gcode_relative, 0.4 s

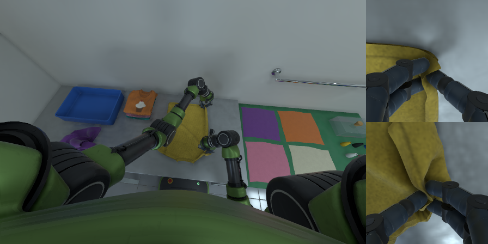R 317 -115 34, 0 -4 -100, -12 -99 4, 0, tips 0 -8 145, 12 7 147, -12 6 147. L 639 -106 30, 7 -6 -100, -3 -100 5, 0, tips 0 7 146, 12 -6 147, -12 -6 146. Base. Head 5 62. Camera 97 5 784, 47 4 -88, 9 -100 0

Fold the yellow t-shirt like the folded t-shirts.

T1 G91 G1 X0.5 Y0.2 Z-4.4 A-0.6 B0.0 C0.0 S0.0
